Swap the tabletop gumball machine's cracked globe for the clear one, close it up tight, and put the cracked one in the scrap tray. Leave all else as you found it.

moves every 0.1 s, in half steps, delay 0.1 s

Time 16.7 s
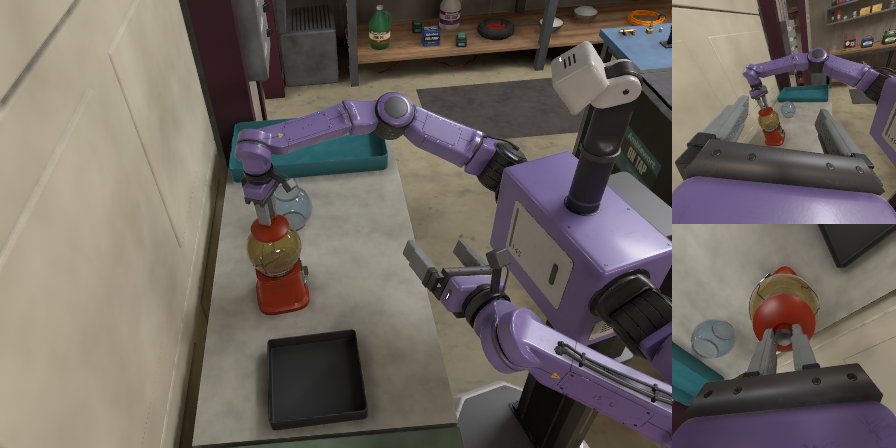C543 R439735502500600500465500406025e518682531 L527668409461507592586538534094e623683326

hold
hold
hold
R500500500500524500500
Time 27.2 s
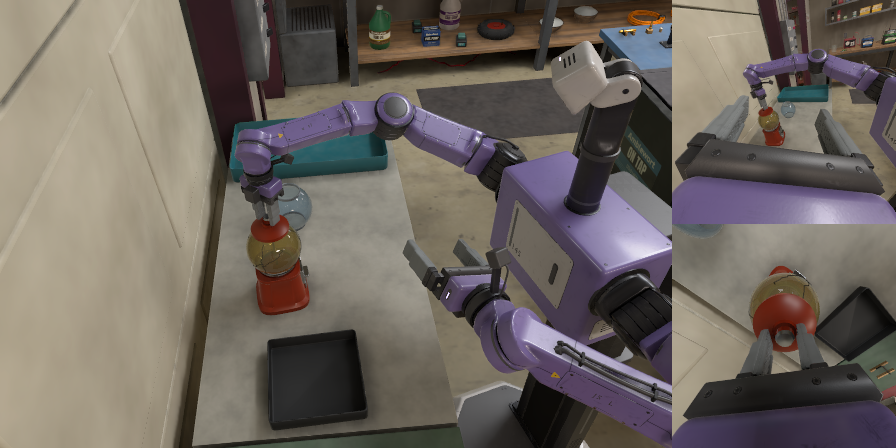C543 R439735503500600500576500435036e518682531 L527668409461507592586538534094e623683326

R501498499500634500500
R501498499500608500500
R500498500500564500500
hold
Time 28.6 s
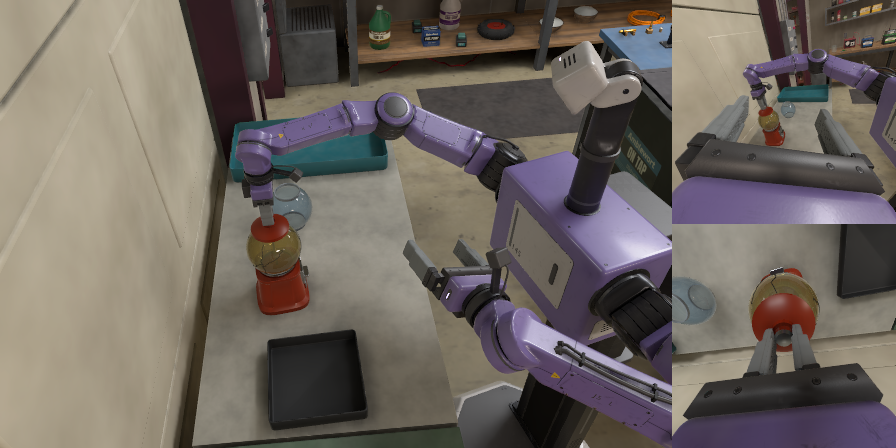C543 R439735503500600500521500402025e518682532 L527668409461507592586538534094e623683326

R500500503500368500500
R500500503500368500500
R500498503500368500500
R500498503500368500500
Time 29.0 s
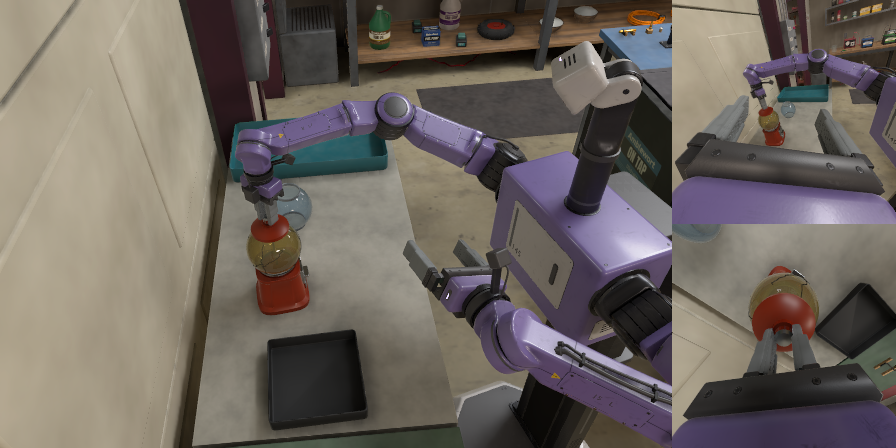C543 R439735503500600500586500448025e518682532 L527668409461507592586538534094e623683326

R501498501500366500500
R501498501500366500500
R501498501501366501500
R501498501501368501500
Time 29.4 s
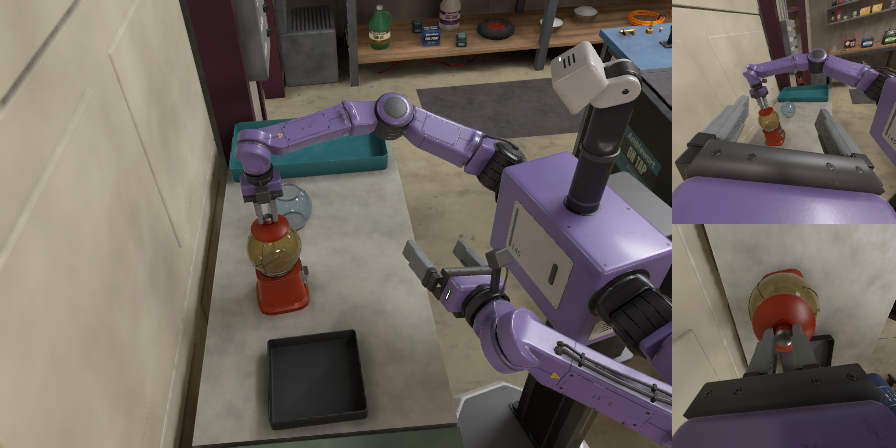C543 R439735503500600500596500529025e518682531 L526668409461507592586538534094e623683326

R500498503500366500500
R500498503500366500500
R500498503500366500500
R500498503499368501500
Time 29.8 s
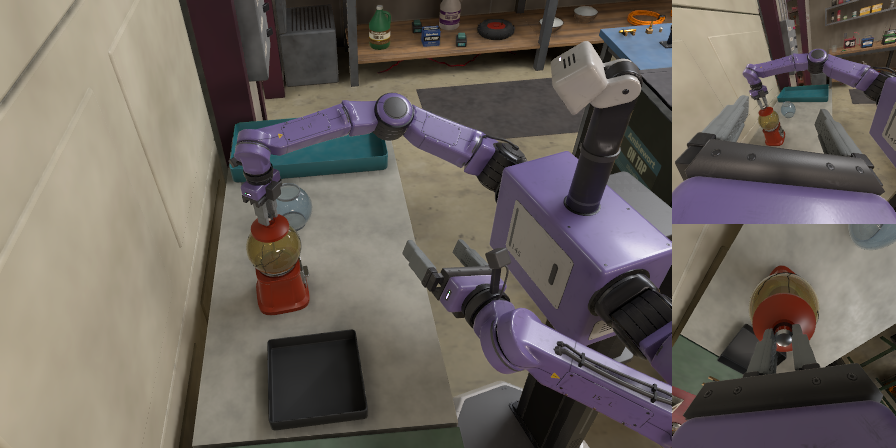C543 R439735503500600500543500590025e518682531 L526668409461507592586538534094e623683326

R500498503499368501500
R500498503499368501500
R500498503499366501500
R500498503499366501500
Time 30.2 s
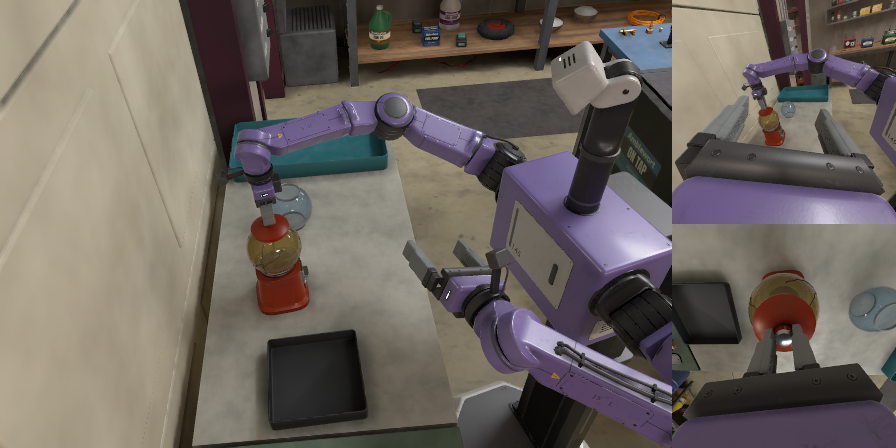C543 R439735503500600500462500593025e518682531 L526668409461507592586538534094e623683326

R500498503499366501500
R500498503500368500500
R500498503500368500500
R500498503500366500500
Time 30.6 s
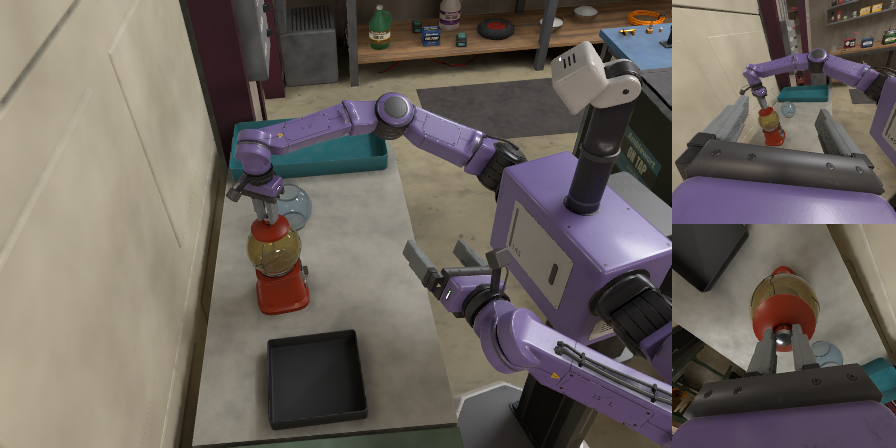C543 R439735503500600500406500534025e518682531 L526668409461507592586538534094e623683326

R500496503500366500500
R500496503500366500500
R500496503500368500500
R500496503500368500500
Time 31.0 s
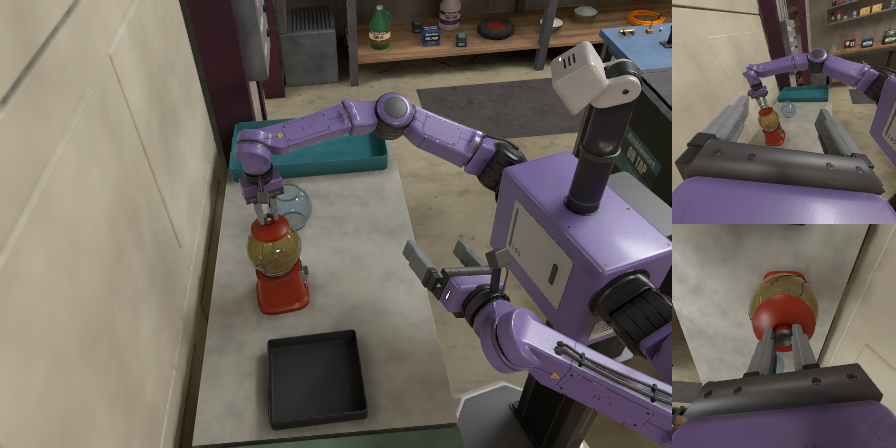C543 R439735503500600500412500453025e518682531 L526668409461507592586538534094e623683326

R500494503500374500500
R500494503500412500500
hold
hold
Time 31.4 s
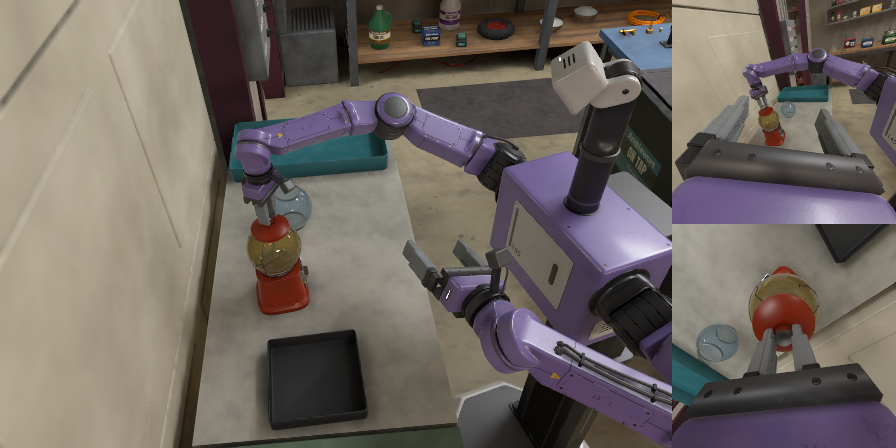C543 R439735503500600500461500408025e518682531 L526668409461507592586538534094e623683326

hold
hold
R500494503500500500511
hold
hold
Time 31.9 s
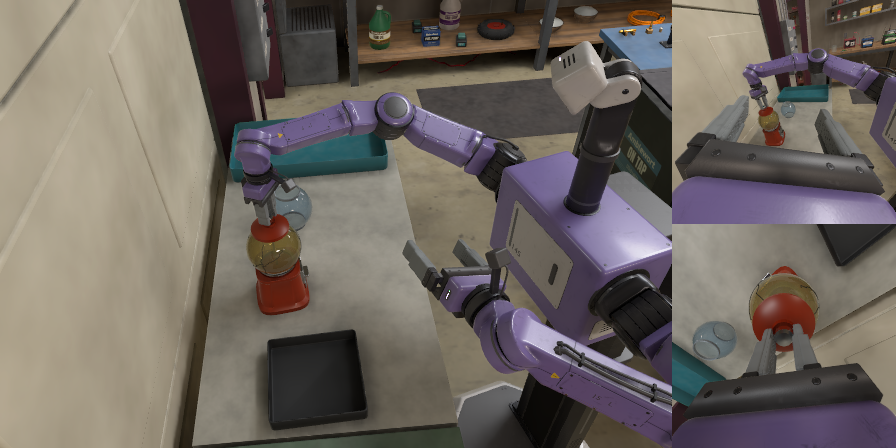C543 R439734503500600500463500407036e518682531 L526668409461507592586538534094e623683326

hold
R500502497500526500500
R500502497500570500500
R500502500500610500500
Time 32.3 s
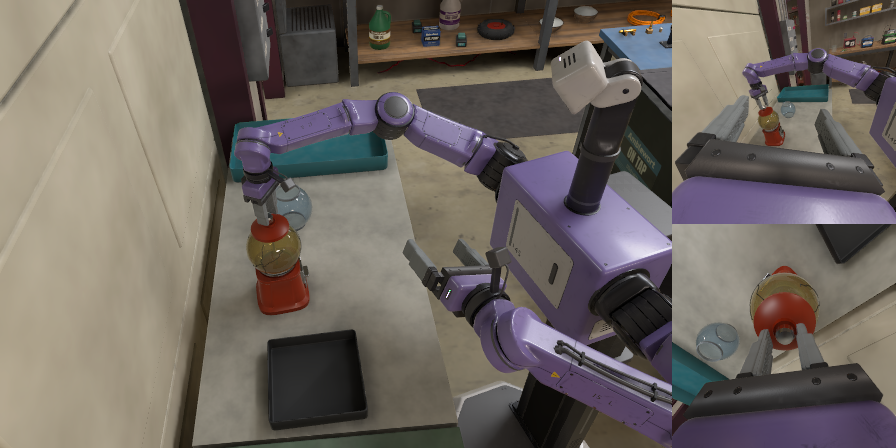C543 R439734503500600500455500411036e518682531 L527668410461507592586538534094e623683326

R501502501500628500500
R501502501500632500500
R500502500500632500500
R500502500500632500500
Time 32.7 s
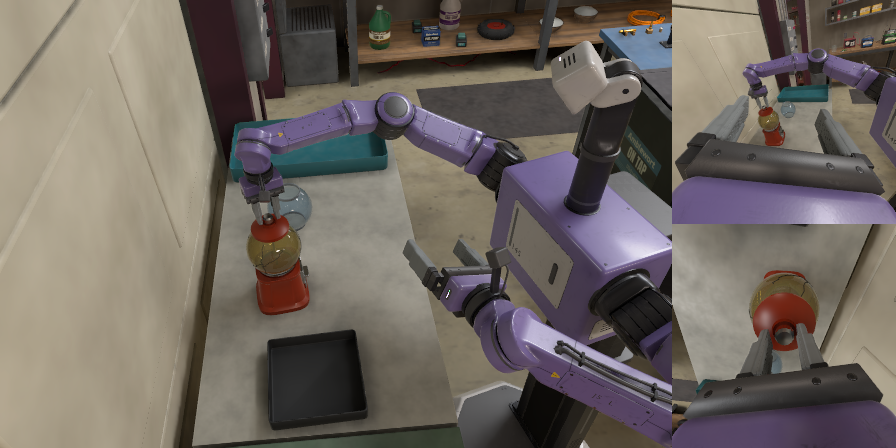C543 R439734503500600500405500468036e518682531 L527668410461507592586538534094e623683326

R500502500500634500500
R500500500500634500500e501494499
R500500500500634500500
R500498500500632500500
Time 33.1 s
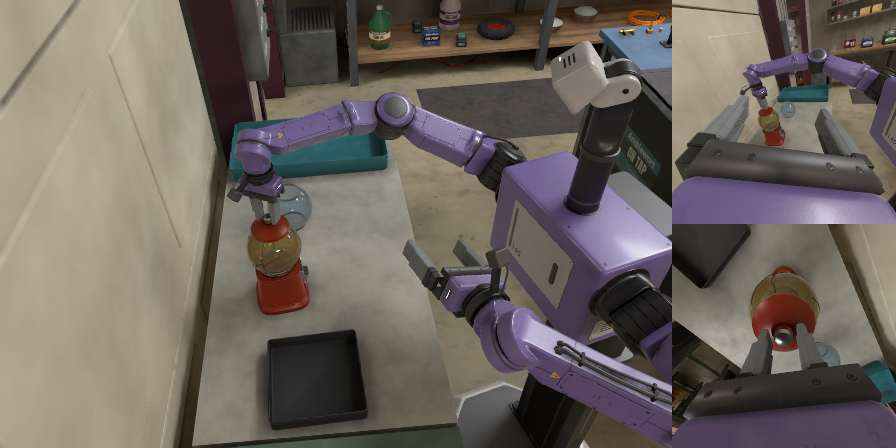C543 R439735503500600500413500549036e518682531 L526668409461507592586538534094e623683326

R501500499500632500500
R500500500500632500500
R500500500500634500500
R500500500500634500500
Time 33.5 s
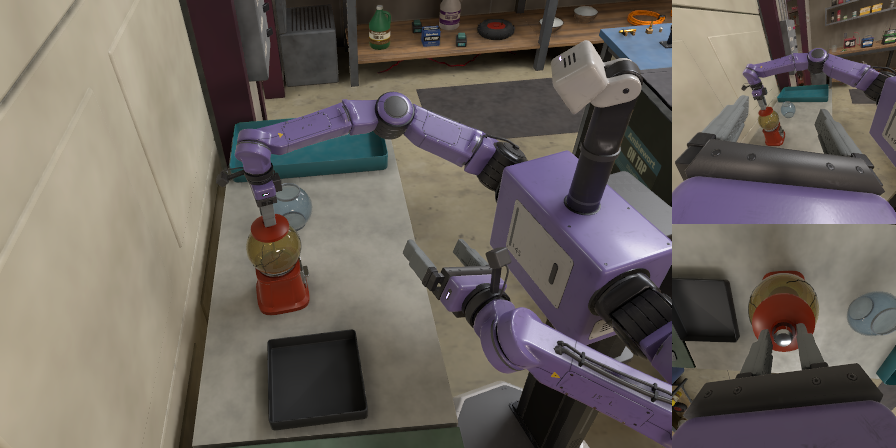C543 R439735503500600500478500597036e518682531 L527668409461507592586538534094e623683326

R501500499500634500500
R501500499500632500500
R500500500500632500500
R500500500500632500500
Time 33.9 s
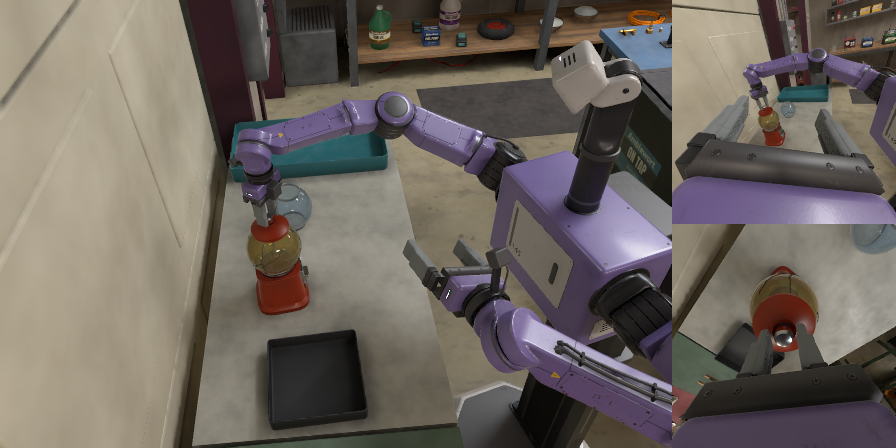C543 R439735503500600500557500582036e518682531 L527668409461507592586538534094e623683326

R501500501500634500500
R501500501499634499500
R500498500499634499500
R500500500500632500500
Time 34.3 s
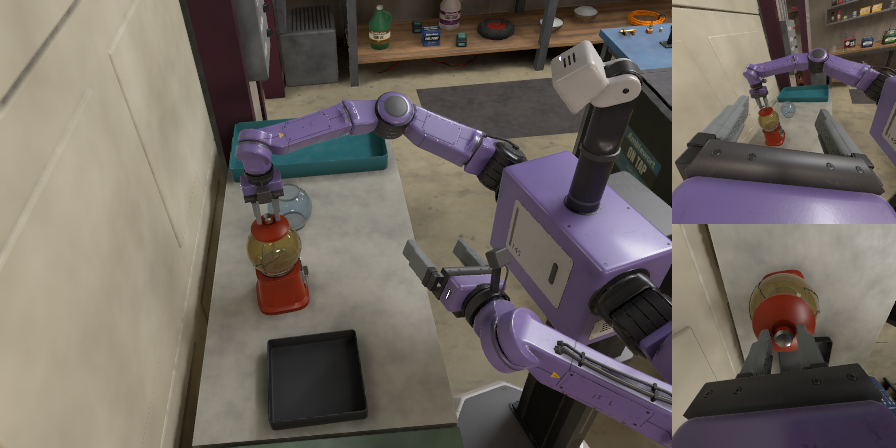C543 R439735503500600500599500512036e518682532 L527668409461507592586538534094e623683326

R500500500501632499500
R500500500500632500500
R500498500499634499500
R500500500500634500500
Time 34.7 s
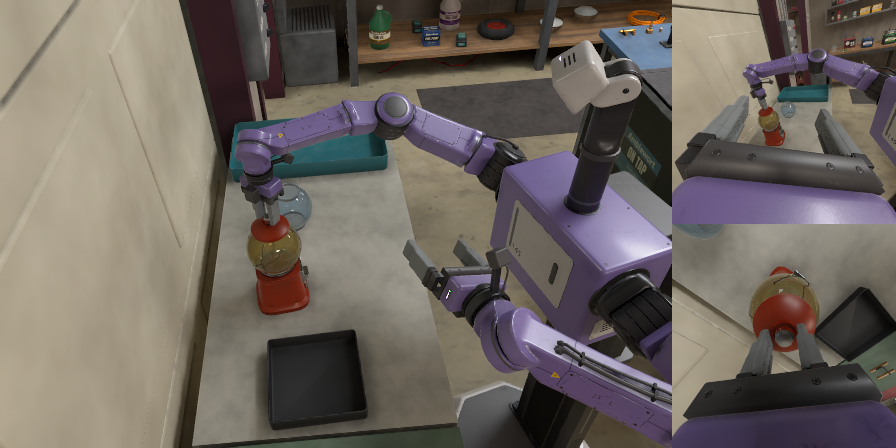C543 R439735503500600500576500435036e518682531 L527668409461507592586538534094e623683326

R501500501500634500500
R500500500500608500500
R500498500500564500500
hold
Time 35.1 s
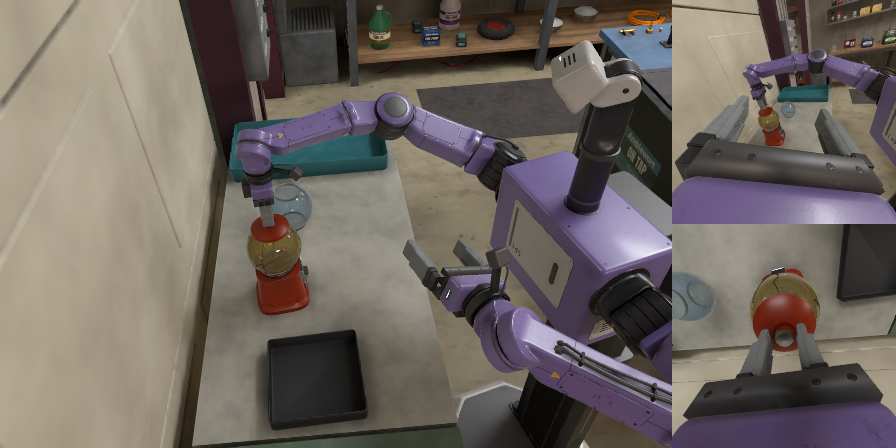C543 R439735503500600500510500401036e518682532 L527668409461507592586538534094e623683326

hold
R500500500500500500464
hold
hold
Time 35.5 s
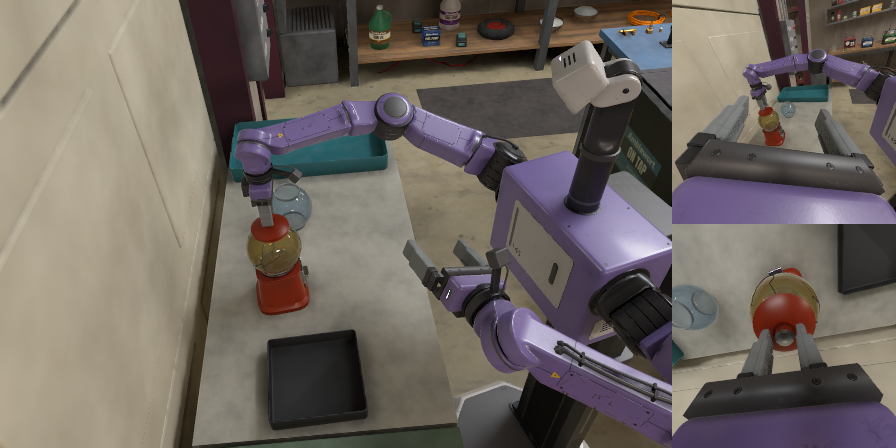C543 R439735503500600500505500400024e518682531 L527668409461507592586538534094e623683326

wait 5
R500500503
hold
hold
R500500503500452500500
R500500503500406500500
R500500503500374500500
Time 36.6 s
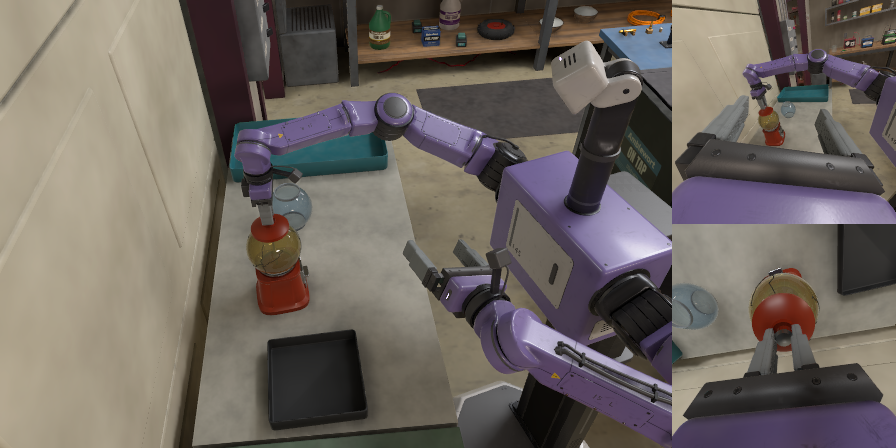C543 R439735503500600500512500401023e518683531 L527668409461507592586538534094e623683326

R500500503500368500500
R500500503500366500500
R500498503500366500500
R500498503500366500500
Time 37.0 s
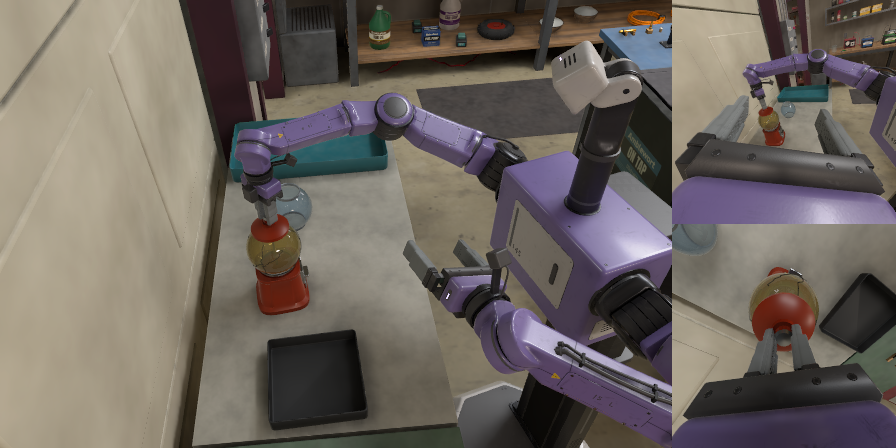C543 R439735503500600500579500439023e518682531 L527668409461507592586538534094e623683326

R500498503500366500500
R500498503500364500500
R500498503500364500500
R500498503500366500500
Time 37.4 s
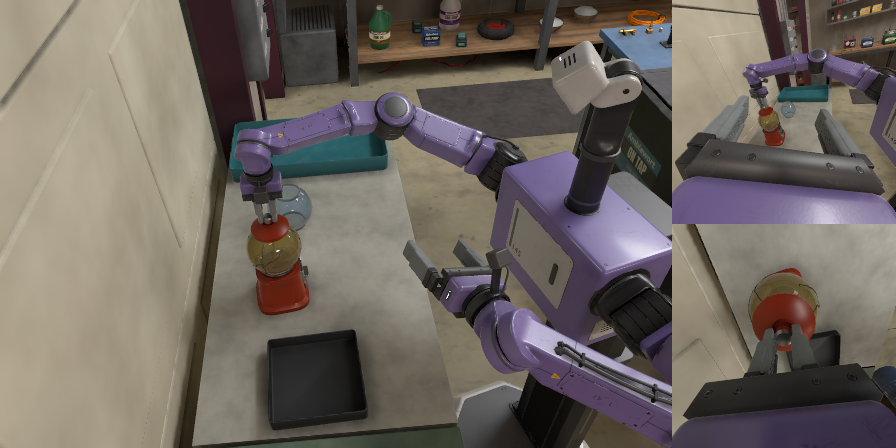C543 R439735502500600500598500518023e518682531 L527668409461507592586538534094e623683326

R500498503500366500500
R500498503500366500500
R500498503500364500500
R500498503500366500500
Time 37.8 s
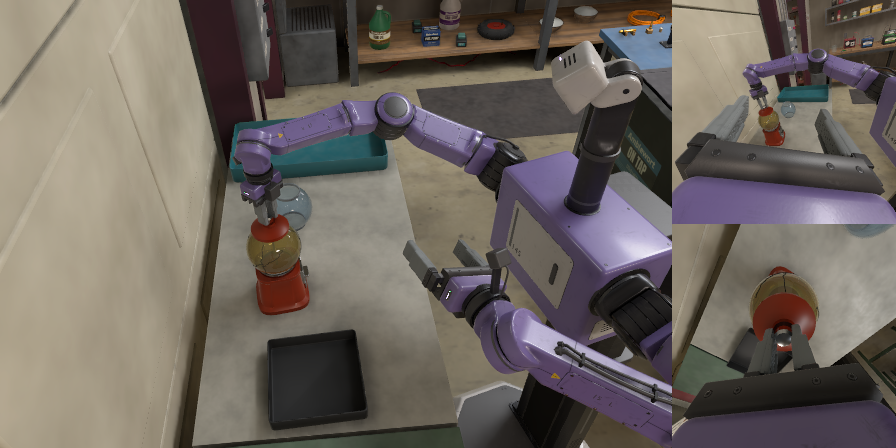C543 R439735503500600500553500585023e518682531 L527668409461507592586538534094e623683326

R500498503500366500500
R500498503500366500500
R500498503500364500500
R500498503500364500500
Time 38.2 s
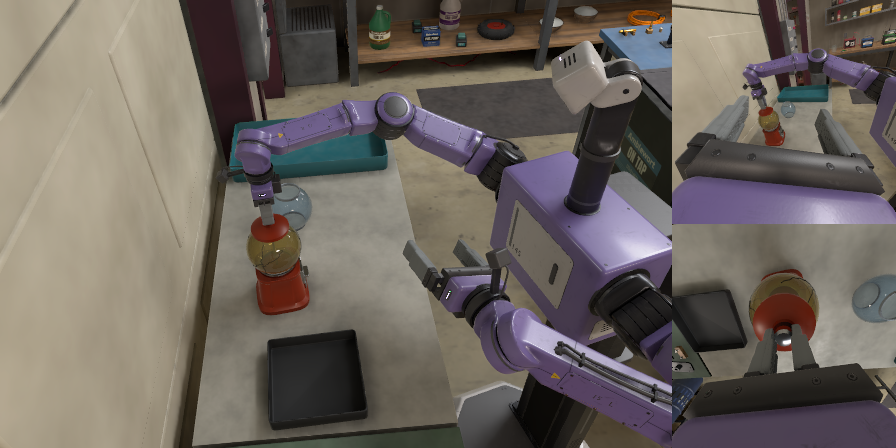C543 R439735503500600500472500596023e518682531 L527668409461507592586538534094e623683326

R500498503500366500500
R500498503500366500500
R500498503500366500500
R500498503500366500500
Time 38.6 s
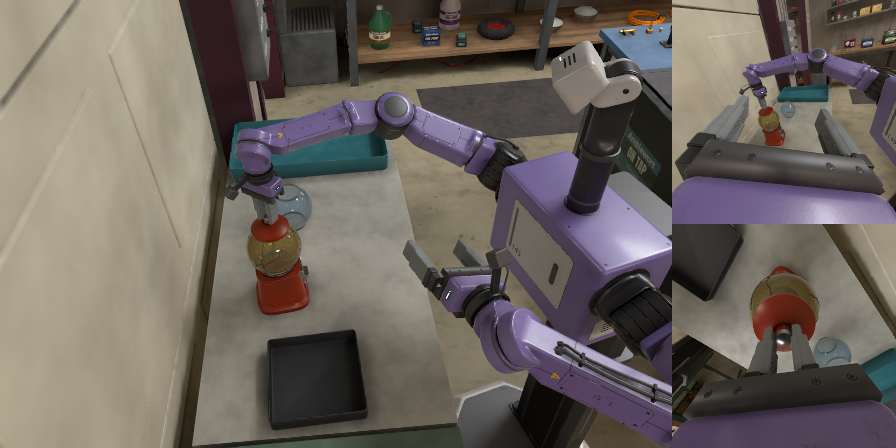C543 R439735503500600500410500544023e518682531 L527668409461507592586538534094e623683326

R500496503500366500500
R500496503500366500500
R500496503500366500500
R500496503500366500500
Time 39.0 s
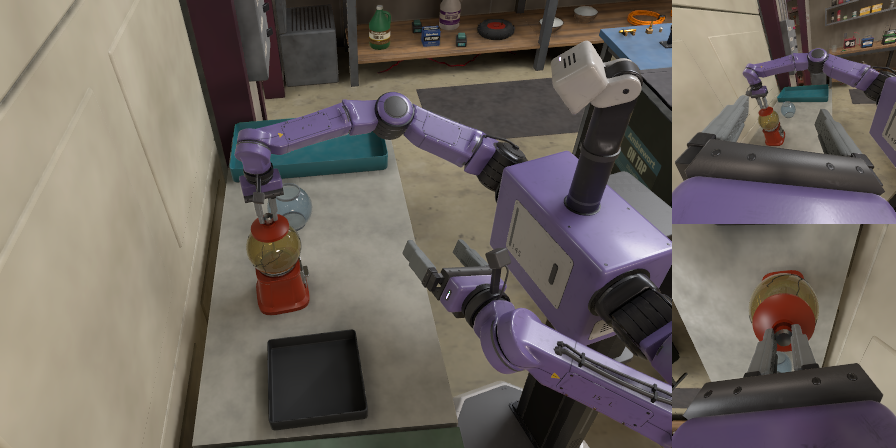C543 R439734503500600500407500463023e518682531 L526668409461507592586538534094e623683326

R500494503500372500500
R500494503500410500500
hold
hold
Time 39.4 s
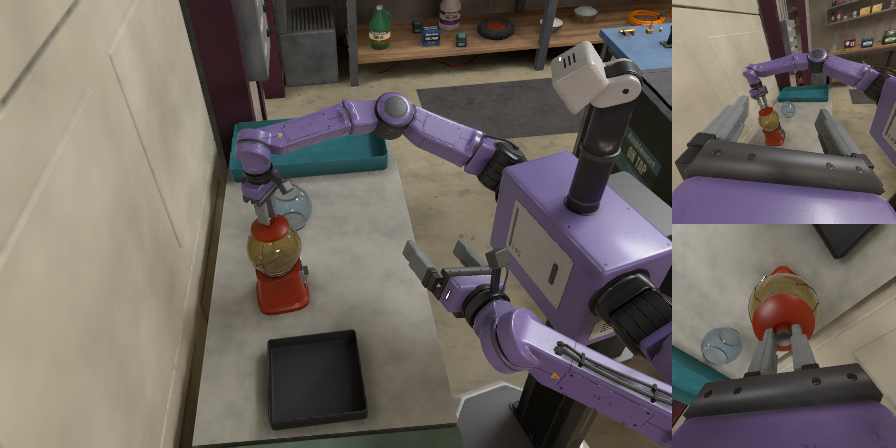C543 R439734503500600500458500409023e518682531 L526668409461507592586538534094e623683326

hold
hold
R500494503500500500512
hold
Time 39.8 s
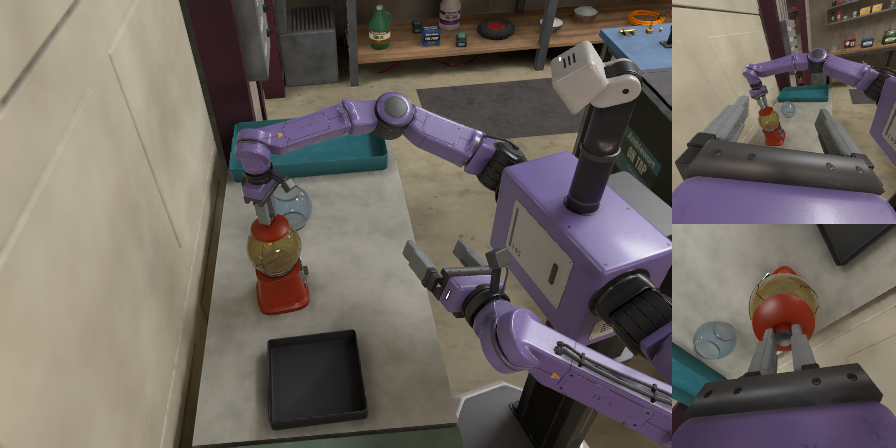C543 R439734503500600500463500407028e518682531 L526668409461507592586538534094e623683326

R501498501
hold
R501502499500524500500
R501502499500568500500
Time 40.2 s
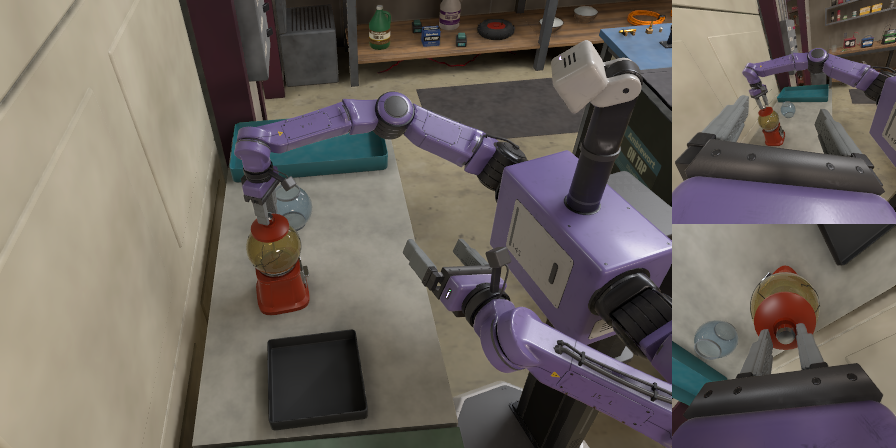C543 R439734503500600500462500407035e518681531 L527668410461507592586538534094e623683326

R500502500500608500500
R500500500500628500500
R500502500500632500500
R500502500500634500500
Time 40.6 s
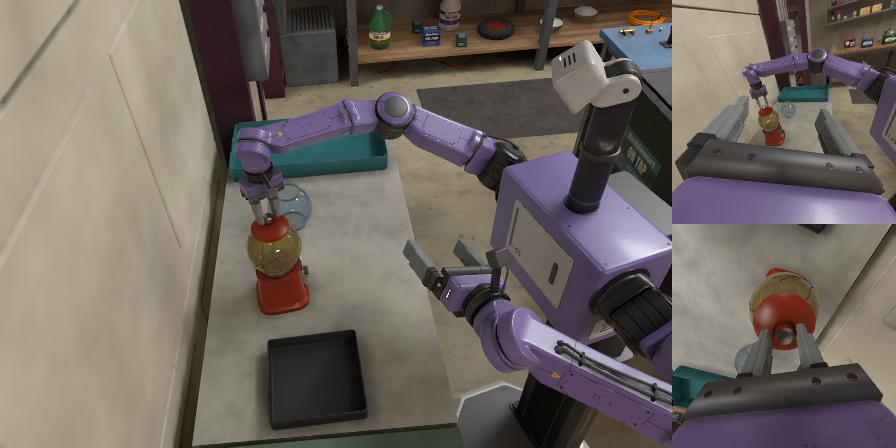C543 R439734503500600500414500449035e518682531 L527668410461507592586538534094e623683326

R500502500500634500500
R500500500500634500500
R500500500500632500500e503494497
R500500500500632500500
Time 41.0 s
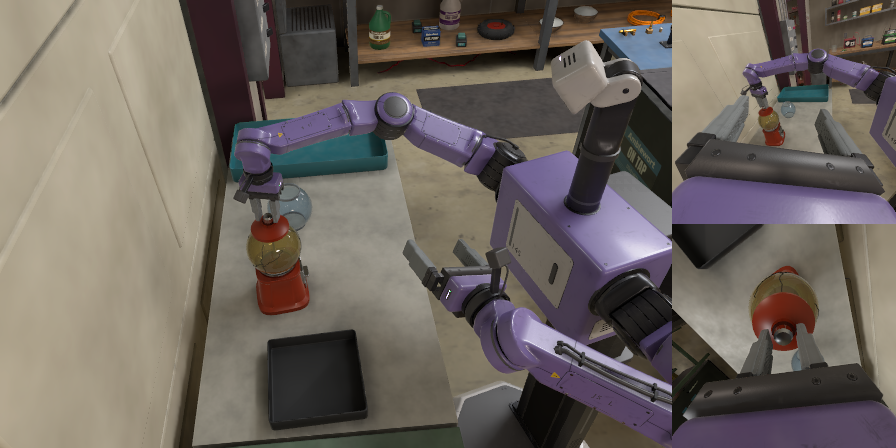C543 R439734503500600500405500530035e518682531 L527668409461507592586538534094e623683326

R500500500500632500500
R501500499500634500500
R501500501500634500500
R501500501500634500500
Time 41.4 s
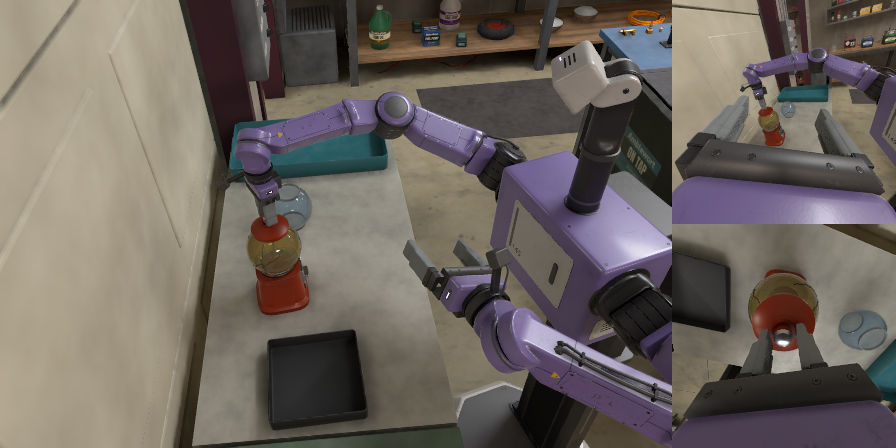C543 R439735503500600500458500591035e518681531 L527668409461507592586538534094e623683326

R500500500500632500500
R500500500500632500500
R500500500500632500500
R500500500500634500500
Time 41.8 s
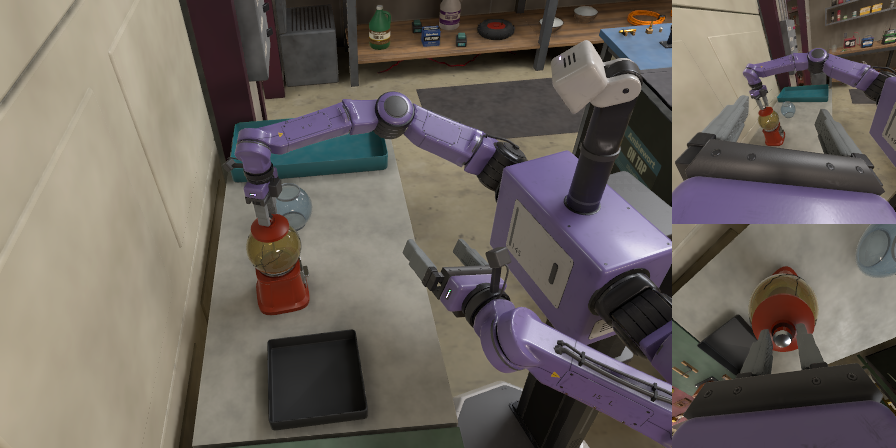C543 R439735503500600500539500592035e518682531 L527668410461507592586538534094e623683326

R501500499500634500500
R501500499500634500500
R500500500500632500500
R500498500500632500500
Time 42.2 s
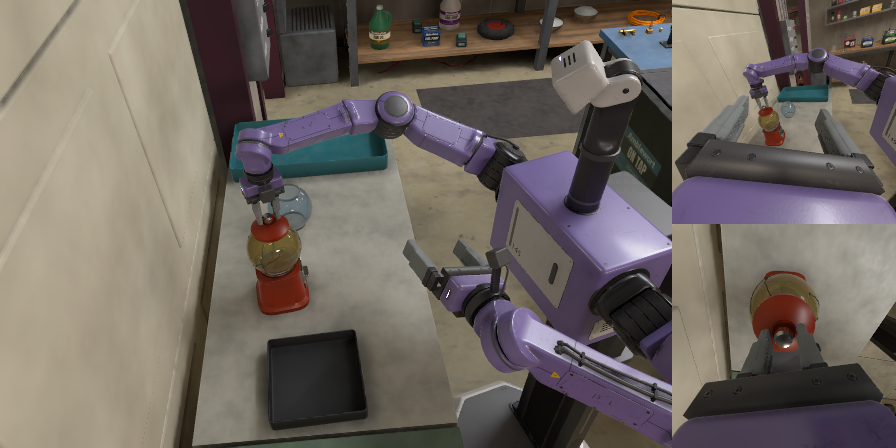C543 R439735503500600500595500532035e518682532 L527668409461507592586538534094e623683326

R500500500499632499500
R500500500499634499500
R501500501499634499500
R501500501500634500500
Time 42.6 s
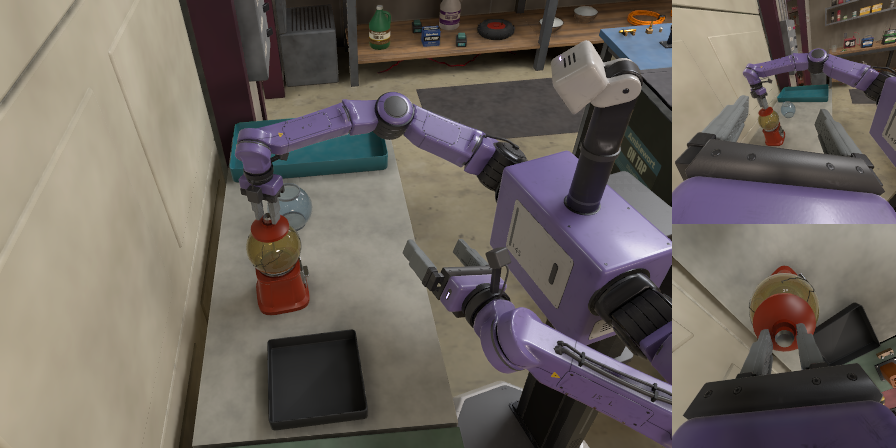C543 R439735503500600500588500452035e518682532 L527668409461507592586538534094e623683326

R501500501500632500500
R500500500500632500500
R500500500499608499500
R500500500500564500500
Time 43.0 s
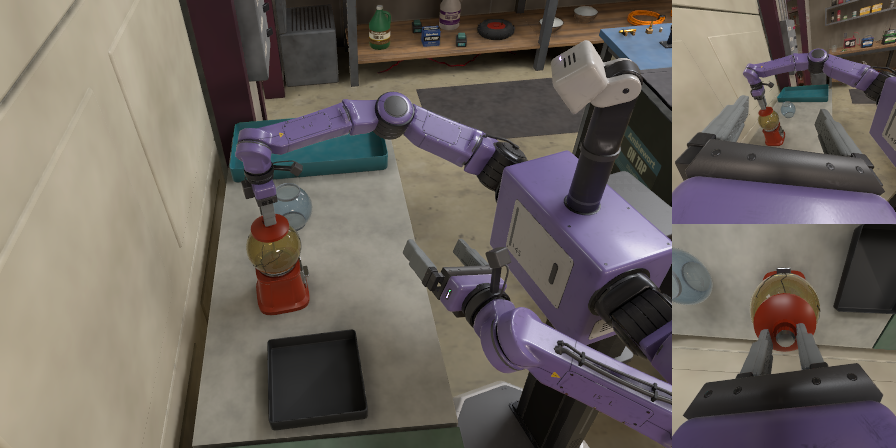C543 R439735503500600500524500403035e518682532 L527668409461507592586538534094e623683326

R500500500500524500500
hold
R500498500500500500464
hold
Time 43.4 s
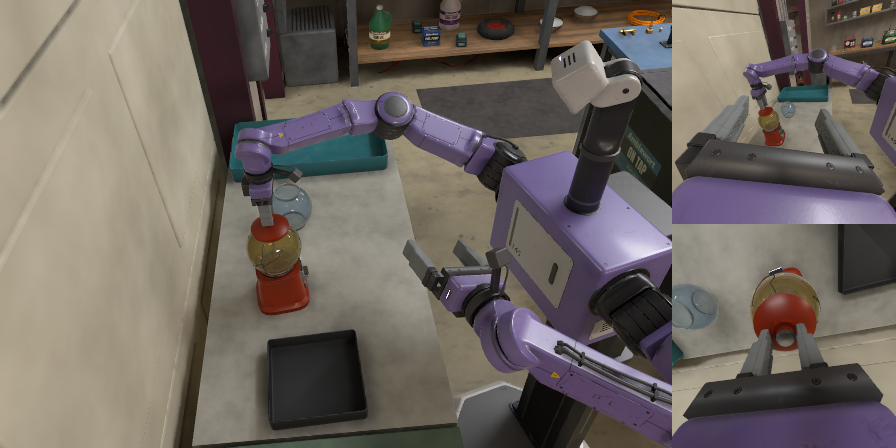C543 R439735503500600500506500400035e518682532 L527668409461507592586538534094e623683326

hold
hold
hold
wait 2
R500498503500454500500
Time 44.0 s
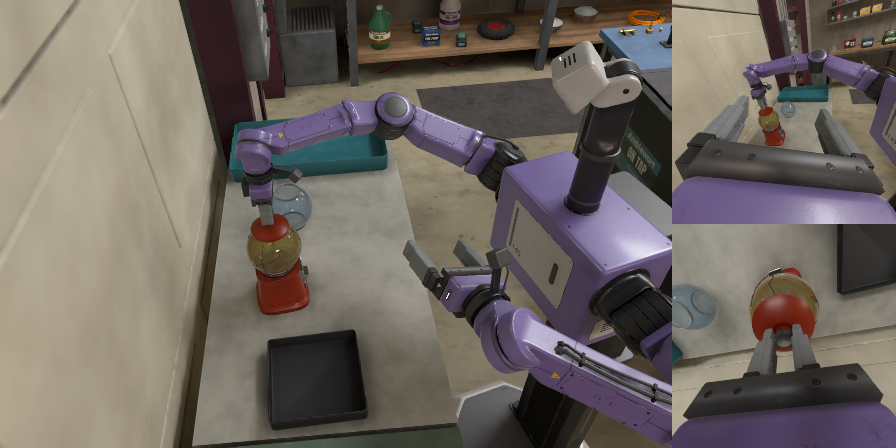C543 R439735503500600500506500400025e518682532 L527668409461507592586538534094e623683326

R500498503500408500500
R500498503500374500500
R500498503500366500500
R500498503500364500500
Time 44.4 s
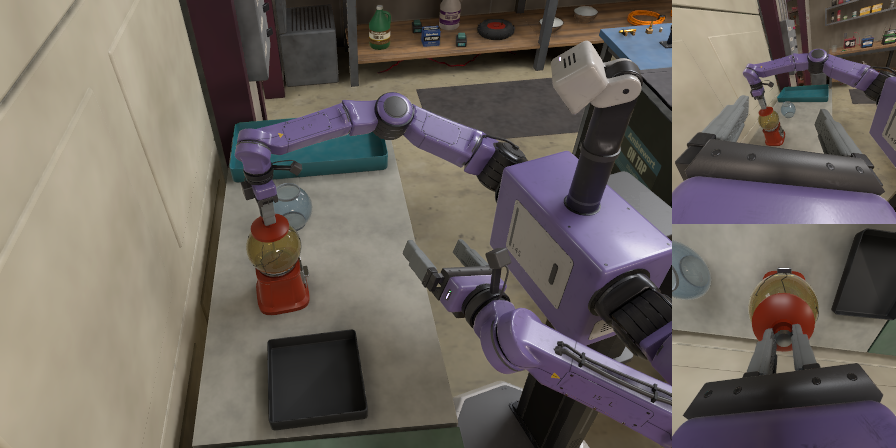C543 R439735503500600500548500412025e518682532 L526668409461507592586538534094e623683326

R500498503500366500500
R500498503500366500500
R500498503500366500500
R500498503500364500500
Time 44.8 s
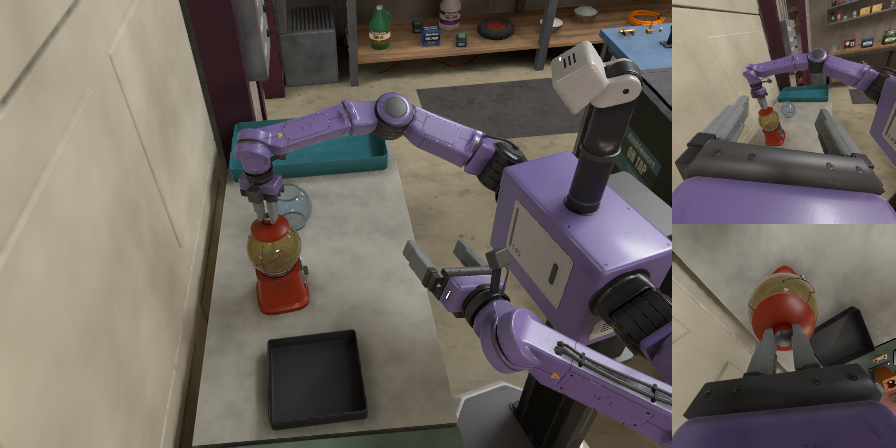C543 R439735503500600500597500476025e518682531 L526668409461507592586538534094e623683326

R500498503500364500500
R500498503500366500500
R500496503500366500500
R500496503499366501500
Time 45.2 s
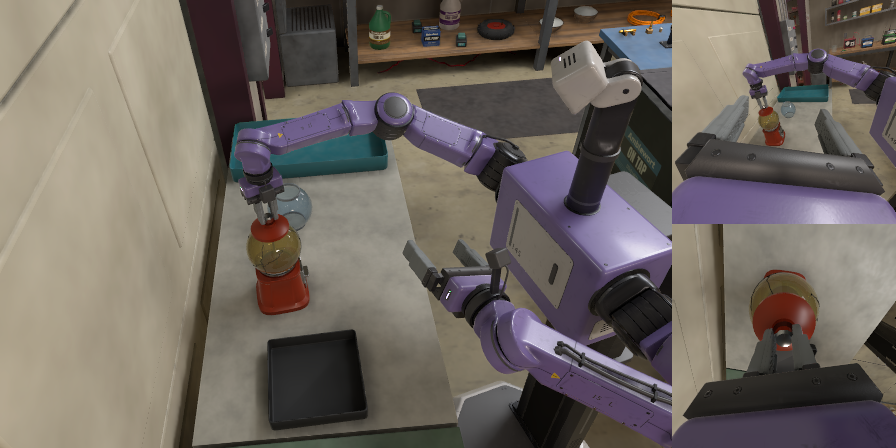C543 R439734503500600500583500556025e518682531 L526668409461507592586538534094e623683326

R500496503499364501500
R500496503500364500500
R500496503499366501500
R500496503499366501500
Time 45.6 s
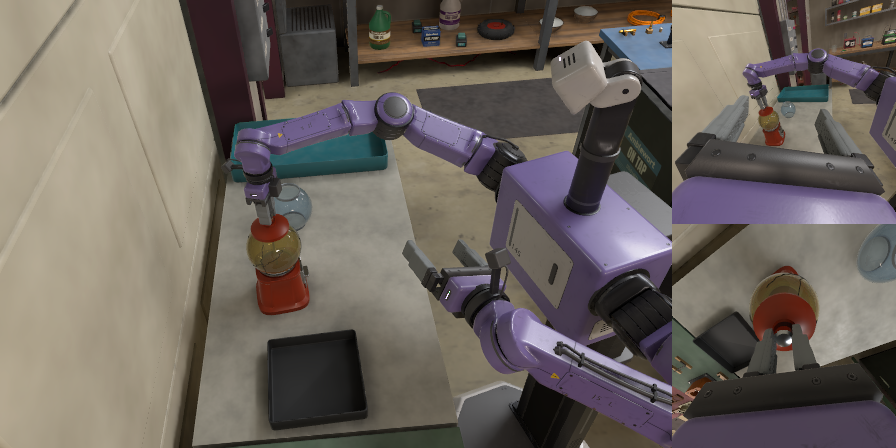C543 R439734503500600500513500599025e518682531 L526668409461507592586538534094e623683326

R500496503499366501500
R501496504499364501500
R501496504499366501500
R501496504500366500500
